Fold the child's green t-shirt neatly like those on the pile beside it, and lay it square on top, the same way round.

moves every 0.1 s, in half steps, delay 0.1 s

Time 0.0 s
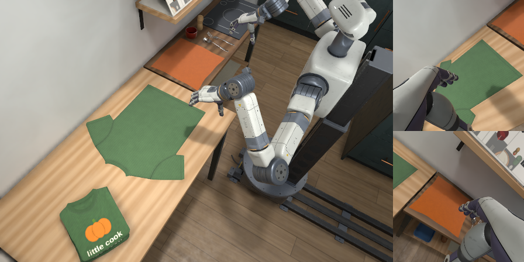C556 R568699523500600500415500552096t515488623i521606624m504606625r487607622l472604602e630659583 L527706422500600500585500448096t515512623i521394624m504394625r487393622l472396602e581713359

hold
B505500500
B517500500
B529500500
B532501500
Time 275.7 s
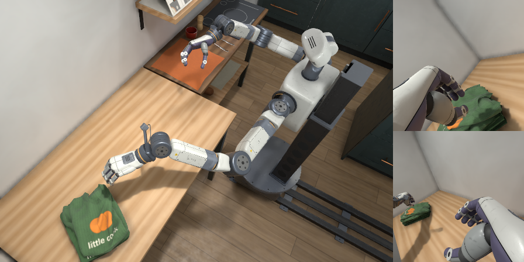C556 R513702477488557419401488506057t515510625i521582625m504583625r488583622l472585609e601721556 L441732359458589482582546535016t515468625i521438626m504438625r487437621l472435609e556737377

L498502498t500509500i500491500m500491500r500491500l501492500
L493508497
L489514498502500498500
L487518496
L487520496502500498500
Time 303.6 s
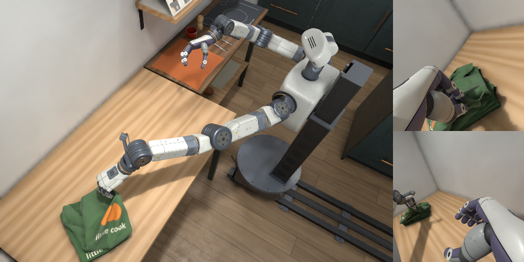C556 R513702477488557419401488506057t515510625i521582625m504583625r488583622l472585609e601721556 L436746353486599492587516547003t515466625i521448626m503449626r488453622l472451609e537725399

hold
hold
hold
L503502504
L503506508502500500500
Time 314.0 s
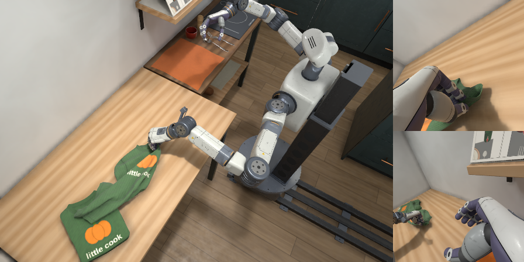C556 R533702526488557419401488506057t515510625i521582625m504583625r488583622l472585609e629719595 L475768419487599501598513486002t516466625i521448626m503450625r488454622l472451609e573734367

L521500531500510498500
L522500533500510498500
L524502535500510498500
L524502535500510498500
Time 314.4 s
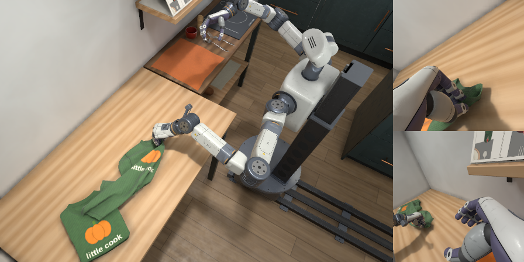C556 R533702526488557419401488506057t515510625i521582625m504583625r488583622l472585609e629719595 L480768425488599502597512479002t516466625i521448626m503450625r488454622l472451609e573734367

L524502535500510498500
L524500536500510498500
L527500538502512498500
L527500538502512500500
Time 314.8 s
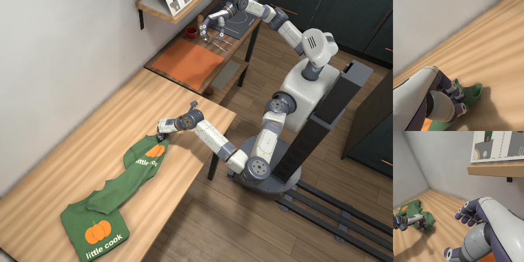C556 R533702526488557419401488506057t515510625i521582625m504583625r488583622l472585609e629719595 L484768431489599502595511472002t516466625i521448626m503450625r488454622l472451609e573734367

L526502536500510500500e496510501
L527502538500510498500e492506503
L525502538500512498500e489502506
L525502538500512498500
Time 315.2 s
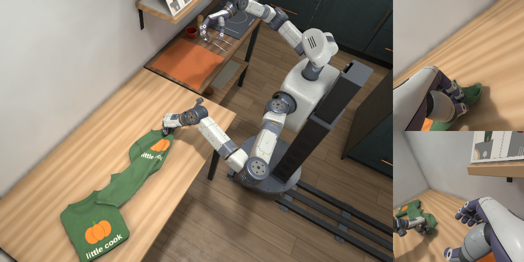C556 R533702526488557419401488506057t515510625i521582625m504583625r488583622l472585609e629720595 L491769440490599503593510464002t517466625i521448626m503450625r488454621l472451609e572735367

L527500538500512498500
L527500538500512498500
L526502536500510498500
L524502536500510500500
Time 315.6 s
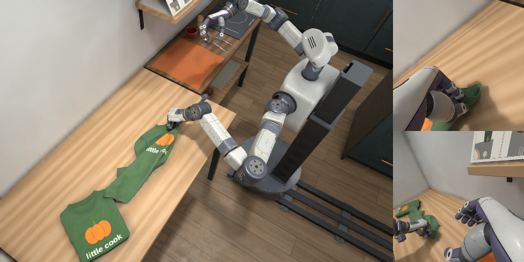C556 R533702526488557419401488506057t515510625i521582625m504583625r488583622l472585609e629719595 L495769447491600504590509457002t517466625i521448626m503450625r488454621l472451609e570735368

L524502536500510500500
L524500535500510498500
L524502535500510498500
L522502533500510498500
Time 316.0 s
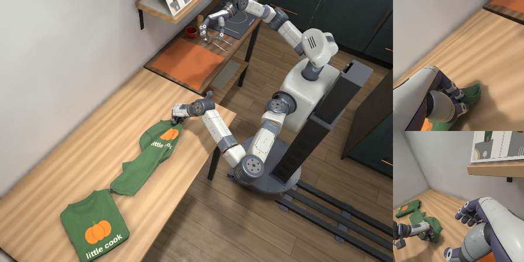C556 R533702526488557419401488506057t515510625i521582625m504583625r488583622l472585609e629719595 L501769454492600504587509451002t517466625i521448626m503450625r488454621l472451609e568735369

L521502531500510498500
L519500531500510498500
L519500529500508500500
L519500529500508500500
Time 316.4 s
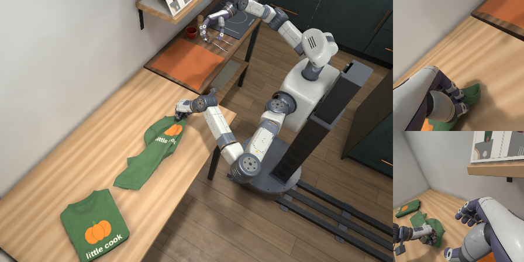C556 R533702526488557419401488506057t515510625i521582625m504583625r488583622l472585609e629719595 L506769462494600504583507444002t517466625i521448626m503450625r488454621l472451609e564735372

L518500525500508500500
L516500524500508498500
L516502522500506498500
L514502522500506500500
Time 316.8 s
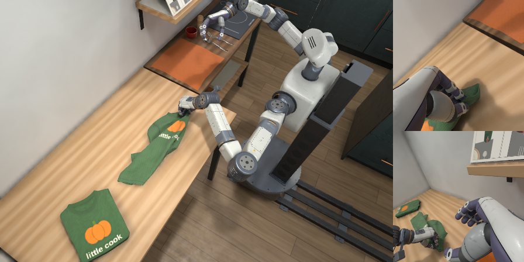C556 R533702526488557419401488506057t515510625i521582625m504583625r488583622l472585609e629719595 L509769467494600504580507440002t517466625i521448626m503450625r488455621l472451609e561735373

L513500520500506500500
L511500516
L506500511502504500500
hold
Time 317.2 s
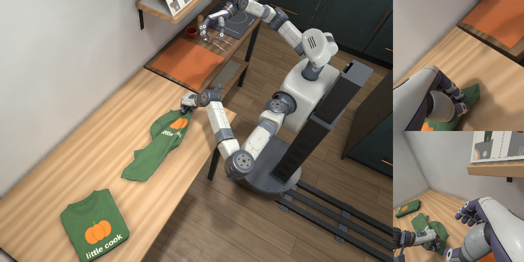C556 R533702526488557419401488506057t515510625i521582625m504583625r488583622l472585609e629719595 L512770470495600504578507437002t517466625i521448626m503450625r488455621l472451609e559736375

L500500500500500500500
hold
hold
hold
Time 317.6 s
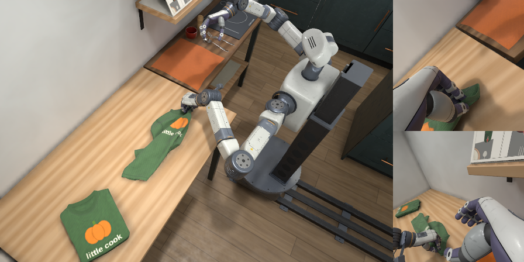C556 R533702526488557419401488506057t515510625i521582625m504583625r488583622l472585609e629719595 L512770471495600505577507437002t517466625i521448626m503450625r488455621l472451609e559736375

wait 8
L500502500t502468486i498519492m501507496r500500499l500499501
L500504500t500483493i500503498m501496499r499490501l498492502
L500506500t498504498i500487500m501487500r499478502l499479501
Lt497516499i500479500m501477501r499475502l501478500
Lt498519500i499480499m501480500r501484500l502483499
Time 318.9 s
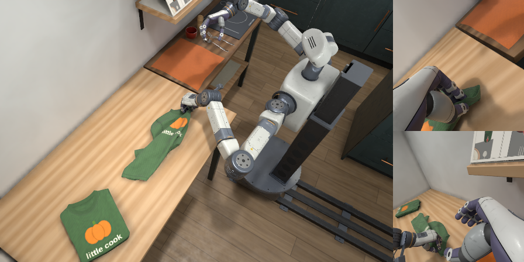C556 R533702526488557419401488506057t515510625i521582625m504583625r488583622l472585609e629719595 L512770471495600505577507437006t517465624i522444627m504444625r487444622l470442611e559736375

L500502500t499514500i499485498m500487500r501492499
Lt500504500i499495499m500496500r500495499l501495499
L500498500
L500488500
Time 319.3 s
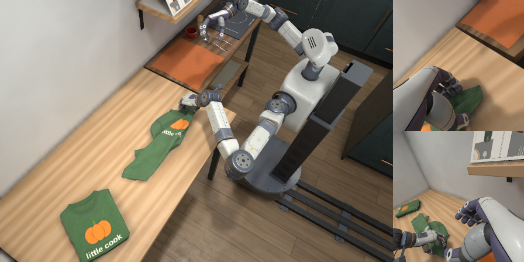C556 R533702526488557419401488506057t515510625i521582625m504583625r488583622l472585609e629719595 L512771471495600505577507437043t515483624i521424625m504425625r488427622l472425610e559735375

L498474500500498498500l500499500
L498464500
L498460500498498498500
L497456496498498498500
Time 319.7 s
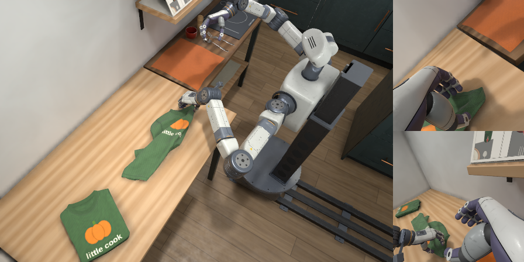C556 R533702526488557419401488506057t515510625i521582625m504583625r488583622l472585609e629719595 L512765471495600504578506438042t515482624i521425625m504425626r487425622l473422609e557736376

L497454494498498498500
L498454488500496498500
L501456482500496498500
L504460473498496498500
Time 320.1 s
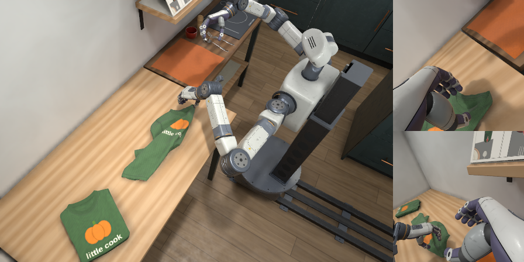C556 R533702526488557419401488506057t515510625i521582625m504583625r488583622l472585609e629719595 L511757470496600503579505439042t515482624i521425625m504425626r487425622l473422609e555736377

L506462464498496498500
L507466456498496498500
L510472450498496498500e523504482
L511476445e529510481
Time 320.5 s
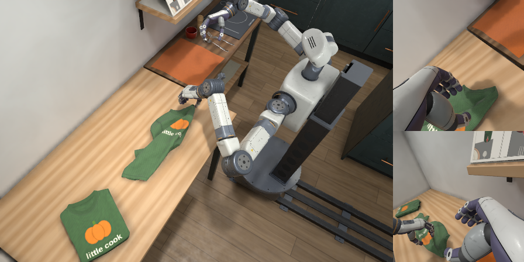C556 R533702526488557419401488506057t515510625i521582625m504583625r488583622l472585609e629719595 L512749463497600502581503441042t515482624i521425625m504425626r487425622l473422609e558736375

L511480445500498498500e533510478
L511484445497496496500e535506480
L511484445
L510488450498498498500
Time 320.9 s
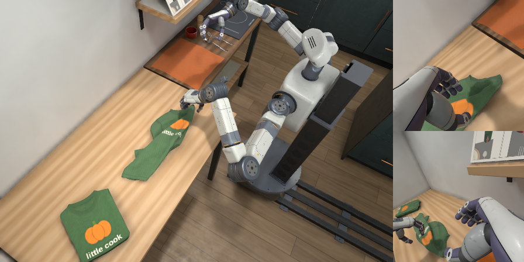C556 R533702526488557419401488506057t515510625i521582625m504583625r488583622l472585609e629719595 L515745451499600501582501443042t515482624i521425625m504425626r487425622l473422609e565737371

L508490452500498498500
L509492458500498498500
L506492464
L505496479498498500500
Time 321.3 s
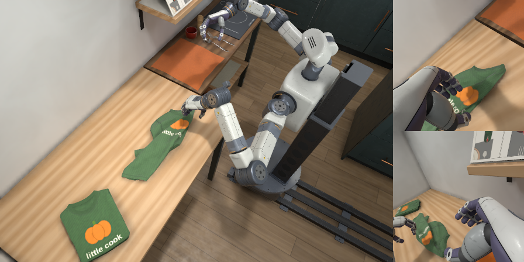C556 R533702526488557419401488506057t515510625i521582625m504583625r488583622l472585609e629719595 L517742441500600500583500444042t515482624i521425625m504425626r487425622l473422609e572738367

hold
hold
hold
R500498500 L500496502
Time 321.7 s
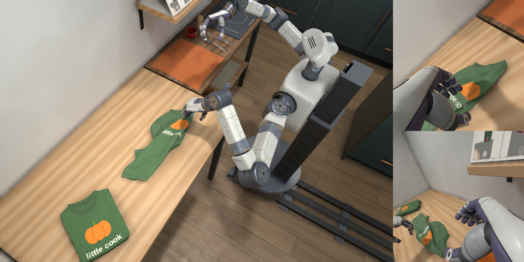C556 R533702526488557419401488506057t515510625i521582625m504583625r488583622l472585609e629719595 L517742439500600500584500445042t515482624i521425625m504425626r487425622l473422609e574739366

R500488500e498494498 L500488500e496490501
R500476500e498480500 L500476500e498478500
R500464500e498466500 L500464500e500464500
R502454500e500454500 L500454500e500454500
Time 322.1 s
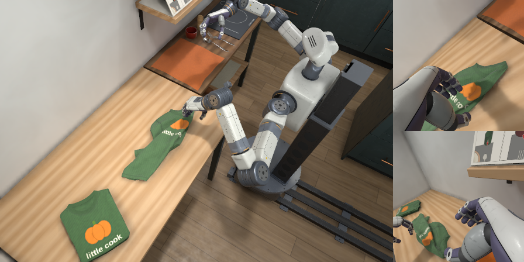C556 R533699526488557419401488506057t515510625i521582625m504583625r488583622l472585609e628715595 L517738439500600499584500445042t515482624i521425625m504425626r487425622l473422609e573735367

R500446500e499450496 L500446500e494454503
R500452500e500454498 L500452500e494458503
R500456500e498458498 L500456500e496460503
R500460500e500460500 L500460500e500458500
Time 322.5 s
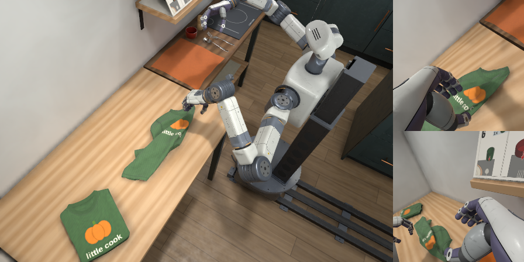C556 R533689526488557419401488506057t515510625i521582625m504583625r488583622l472585609e628706594 L517728439500600499584500445042t515482624i521425625m504425626r487425622l473422609e572725367

R500460500e500462500 L500462500e500460500
R500460500e500460500 L500460500e500460500
R500460500e500460500 L500460500e500460500
R500462500e500460500 L500462500e500460500
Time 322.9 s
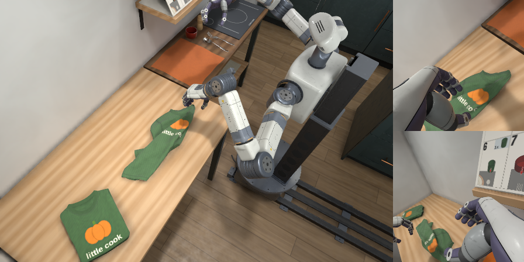C556 R533681526488557419401488506057t515510625i521582625m504583625r488583622l472585609e628700594 L517721439500600499584500445042t515482624i521425625m504425626r487425622l473422609e572719367

R500462500e500462500 L500462500e500462500
R500462500e500462500 L500462500e500462500
R500462500e500462500 L500462500e500462500
R500462500e500462500 L500462500e500462500
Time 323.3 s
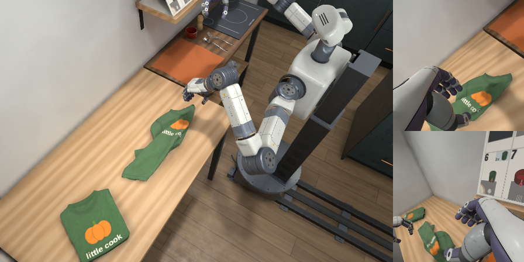C556 R533673526488557419401488506057t515510625i521582625m504583625r488583622l472585609e628692594 L517713439500600499584500445042t515482624i521425625m504425626r487425622l473422609e572711367

R500460500e500460500 L500460500e500460500
R500464500e500462502 L500462500e502460500
R500462500e500460502 L500462500e504458497
R500466500e503462504 L500466500e508456497
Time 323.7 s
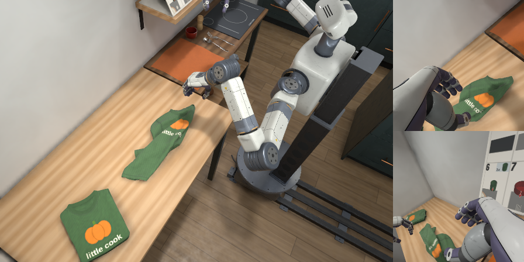C556 R533665526488557419401488506057t515510625i521582625m504583625r488583622l472585609e628684594 L517705439500600499584500445042t515482624i521425625m504425626r487425622l473422609e572703367

R500474500e503470504 L500476500e508464497
R500490500 L500488500
hold
hold
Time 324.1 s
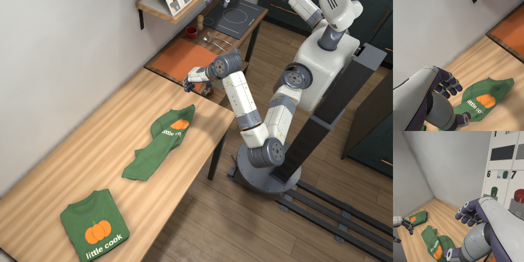C556 R534660526488557419401488506057t515510625i521582625m504583625r488583622l472585609e628678595 L517699439500600499584500445042t515482624i521425625m504425626r487425622l473422609e573696367

hold
hold
hold
L500500502
R500500502 L499500504 B500500501
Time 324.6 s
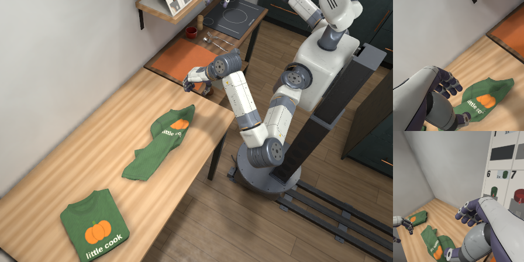C556 R533660526488557419401488506057t515510625i521582625m504583625r488583622l472585609e628678595 L517699439500600499584500445042t515482624i521425625m504425626r487425622l473422609e573696367

R503500506500502500500 L497500507500502500500 B500500503
R504500510 L497500509 B500500505
R504498512500502500500 L498500511500502500500 B500500506
R504498512500502500500 L496500513500504500500 B500500506
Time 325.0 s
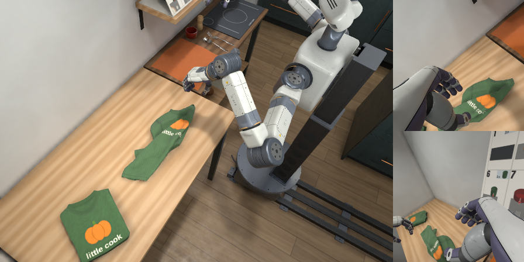C556 R533660526488557419401488506057t515510625i521582625m504583625r488583622l472585609e628678595 L517699439500600499584500445042t515482624i521425625m504425626r487425622l473422609e573696366

R506500513500504500500 L495500517 B500500507
R507500517500504500500 L495500519500504500500 B500500509
R509500519500504500500 L495500521500504500500 B500500511
R510500521500504500500 L494498523500504500500 B500500512
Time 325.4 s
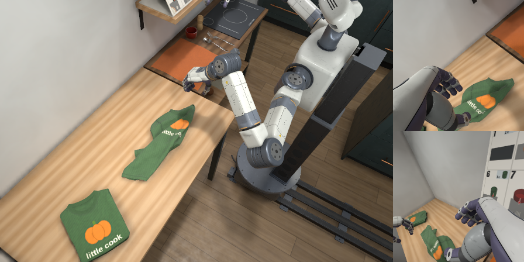C556 R533660526488557419401488506057t515510625i521582625m504583625r488583622l472585609e627678597 L517699439500600499583500445042t515482624i521425625m504425626r487425622l473422609e573695366

R510500523500506500500 L492500526500506500500 B500500512
R510500525500506500500 L492500528500506500500 B500500513
R513500526500506500500 L493500532500506500500 B500500515
R513500528500506500500 L491500534500506500500 B500500516
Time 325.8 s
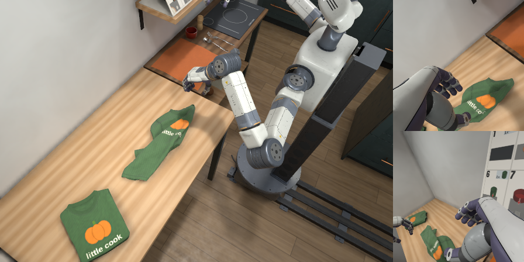C556 R533660526488557419401488506057t515510625i521582625m504583625r488583622l472585609e627678598 L517699439500600499583500445042t515482624i521425625m504425626r487425622l473422609e572695365

R513500530500508500500 L491500534500508500500 B500500516
R514500534500508500500 L490500536500508500500 B500500517
R516500534500508500500 L490498538500508500500 B500500519
R516498536500508500500 L490500540502508500500 B500500520
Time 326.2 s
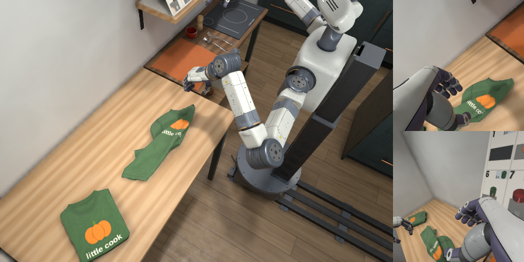C556 R534660526488557419401488507057t515510625i521582625m504583625r488583622l472585609e625679601 L517699439500600499583499445042t515482624i521425625m504425626r487425622l473422609e571694364

R516498536500508500500 L489500542502508500500 B500500520
R516500538500508500500 L489500544500508500500 B500500521
R517500540500508500500 L489500544500510500500 B500500521
R517500542500510500500 L488500547500510500500 B500500522
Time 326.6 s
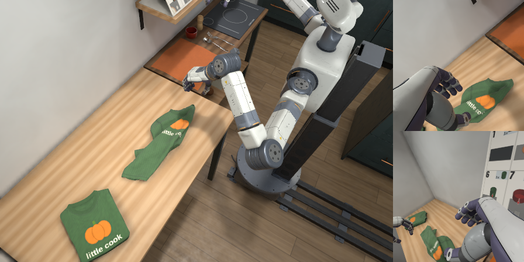C556 R534660526488557419401488506057t515510625i521582625m504583625r488583622l472585609e623679603 L517699439500600500583499445042t515482624i521425625m504425626r487425622l473422609e570693363

R519500541500510500500 L488500549500510500500 B500500523
R519500541500510500500e536498522 L488500549500510500500 B500500524
R519500543500510500500e540496524 L488500549500510500500 B500500524
R521500543500510500500 L488500551500510500500 B500500524
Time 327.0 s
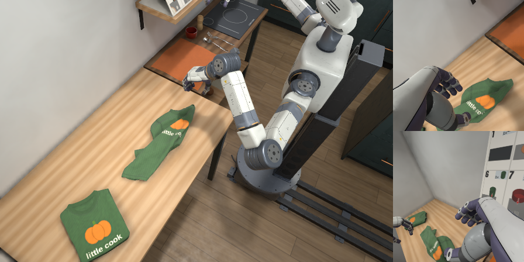C556 R533660527487557419401488507057t515510625i521582625m504583625r488583622l472585609e622679606 L517699440500600500583499444042t515482624i521425625m504425626r487425622l473422609e569692362

R522500545500510500500 L489500553500510500500 B500500524
R520498545500510500500 L487500553500510500500 B500500525
R520500545500510500500 L487500553500510500500 B500500525
R520500545500510500500 L486500551500510500500 B500500525
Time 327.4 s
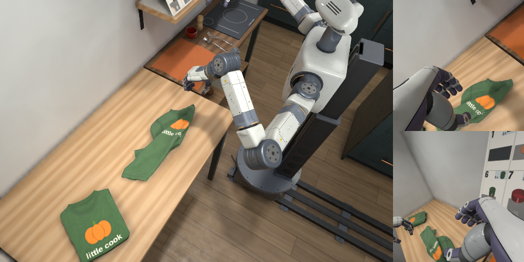C556 R534660527487557419401488507057t515510625i521582625m504583625r488583622l472585609e621680607 L517699440501600500583499444042t515482624i521425625m504425626r487425622l473422609e569692363

R522500545500510500500 L489500553500512502500e465492530 B500500525
R522500547500512500500 L489500553500512502500 B500500526
R522500545500512500500 L489500553500510500500 B500500526
R522500545502510500500 L487500553500510500500 B500500525
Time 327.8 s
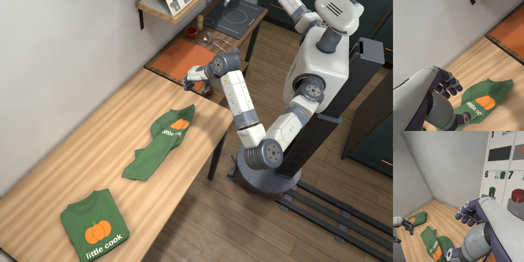C556 R534660527487557419401488507057t515510625i521582625m504583625r488583622l472585609e618681610 L517699440500600499583500444042t515482624i521425625m504425626r487425622l473422609e570691362

R520500545502510498500 L487500553500510500500 B500500525
R520500545500510498500 L486500551500510500500 B500500524
R522498545500510500500 L488500551500510500500 B500500525
R519500543500510500500 L488500551502510500500 B500500524
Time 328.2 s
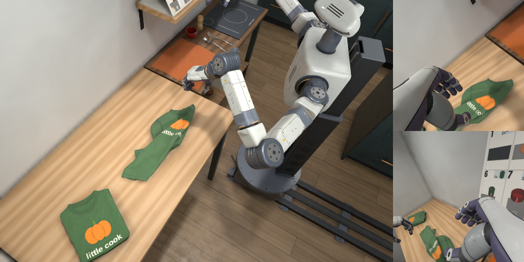C556 R534660527487557419401488507057t515510625i521582625m504583625r488583622l472585609e616683611 L516699440500600499583499444042t515482624i521425625m504425626r487425622l473422609e570691363

R519500543500510500500 L490500550502510500500 B500500524
R519500541500510500500 L488500549500510500500 B500500523
R519500541500510500500 L488500547500510502500 B500500523
R519500539500508500500 L490500546500510502500e474490529 B500500522
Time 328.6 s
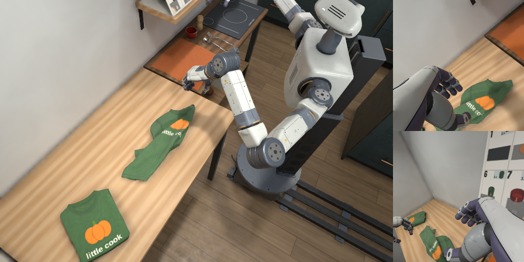C556 R534660527487557419401488508057t515510625i521582625m504583625r488583622l472585609e615684611 L516699441501600500583499444042t515482624i521425625m504425626r487425622l473422609e571690363

R516500538500508500500e539500516 L491500544500510500500 B500500521
R516500538500508500500 L491498544500510500500 B500500520
R518498537500508500500 L489498542500508500500 B500500520
R516500536500508500500 L490500540500508500500 B500500520
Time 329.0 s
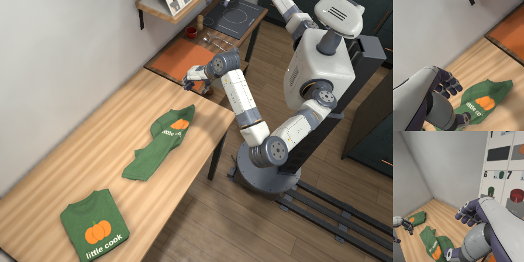C556 R534660528487557419401488507057t515510625i521582625m504583625r488583622l472585609e614684612 L517699441500600500583500444042t515482624i521425625m504425626r487425622l473422609e573689363

R513500532500508500500 L490500538500508500500 B500500518
R513502530500508500500 L490502536500508500500 B500500517
R515500530500508500500 L491502534500506500500 B500500516
R513500528500506500500 L493500532500506500500 B500500516
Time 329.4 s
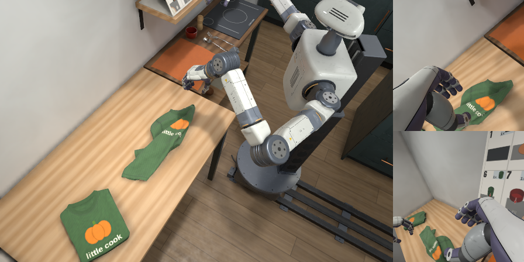C556 R534660528487557419401488508057t515510625i521582625m504583625r488583622l472585609e613686612 L516699441500600499583499443042t515482624i521425625m504425626r487425622l473422609e574689364

R513498526500506500500 L493498530500506500500 B500500515
R510500523 L494500527500506500500 B500500513
R510500523500504500500 L494500525500504500500 B500500512
R510502521500506500500 L494500523500504500500 B500500511
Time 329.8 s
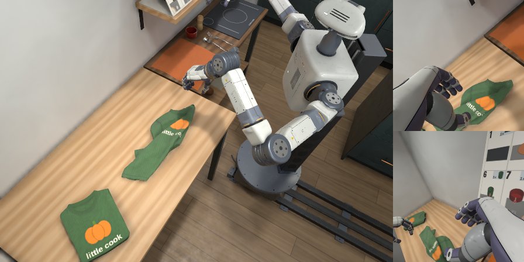C556 R534660528487557419401488507057t515510625i521582625m504583625r488583622l472585609e612687612 L516699441500600499583499444042t515482624i521425625m504425626r487425622l473422609e575688365

R509500519 L495500521500504500500 B500500510
R507500515500504500500 L497500519500504500500 B500500509
R506500513 L496500515500504500500 B500500508
R504500510500502500500 L496500511 B500500506
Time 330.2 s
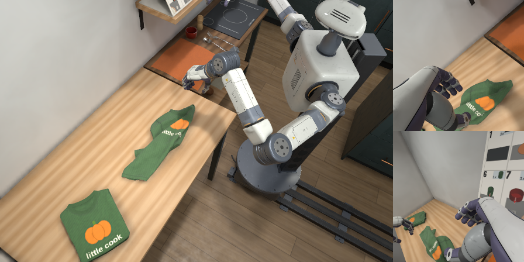C556 R534660528487557419401488508057t515510625i521582625m504583625r488583622l472585609e611688612 L517699441501600499583499444042t515482624i521425625m504425626r487425622l473422609e576688365

R503500508500502500500 L496500511500502500500 B500500505
R503500508 L497500509 B500500504
L499500506
hold
